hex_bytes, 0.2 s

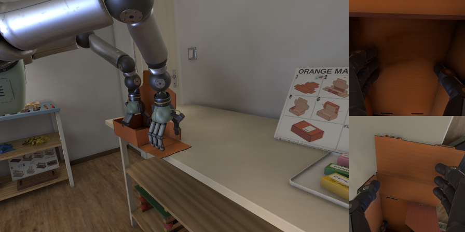R -47 284 786, 3 97 23, -65 19 -73, 92, tips 0 -56 145, 23 54 147, 0 54 147, -23 54 147. L -196 307 995, 0 100 0, 83 0 56, 94, tips 0 55 145, 23 -57 146, 0 -57 146, -23 -57 146. Base. Camera 326, -2 24 97, 100 7 0

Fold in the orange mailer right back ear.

8C57018188587AD7F14698008008008008008008008008008008008007F77FC7FD8008008003DA800800800800800800800800800800800800801800803
